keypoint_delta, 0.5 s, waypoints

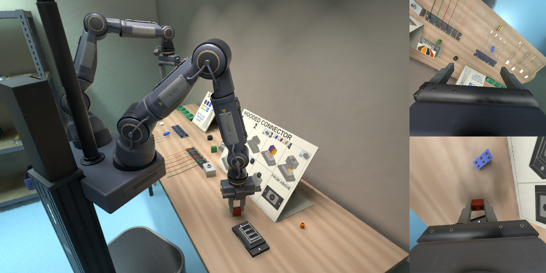R 91 635 657, 0 100 0, 99 0 15, 29. L -189 300 1260, 0 100 0, -81 0 59, 110. Base. Camera 669, -2 46 89, 100 4 0

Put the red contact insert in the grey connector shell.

R502474497523499507467499500 L500500500500500500500500500 B500500500
